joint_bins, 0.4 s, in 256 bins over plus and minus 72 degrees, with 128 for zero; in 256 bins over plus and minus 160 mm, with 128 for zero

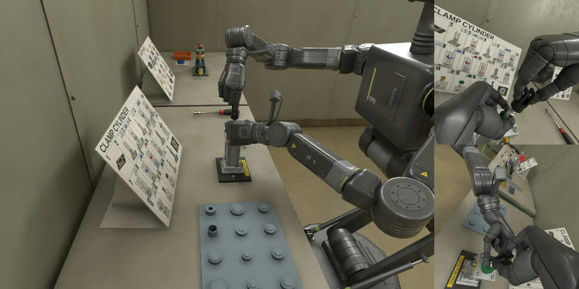R joints 87 25 -63 79 93 -78 -24, 544 -33 240, 2 1 -100, 26 97 2, 7, tips 16 31 124, 16 61 126, 7 45 63, -10 43 56, -22 42 51. L joints 65 37 -70 102 49 -28 96, 544 -29 180, 0 -91 -42, -100 0 0, 2, tips 15 -35 124, 16 -58 125, 6 -45 63, -10 -43 56, -22 -42 51. Torso joints 271. Base. Camera 683 778 614, -9 -85 -53, -100 9 2

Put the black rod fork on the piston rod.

126 129 128 129 127 130 127 0 128 128 128 128 128 128 128 128 128 128 128 128 128 128 128 128 128 128 128 128 128 128 0 128 128 128 128 128 128 128 128 128 128 128 128 128 128 128 128 128 128 128
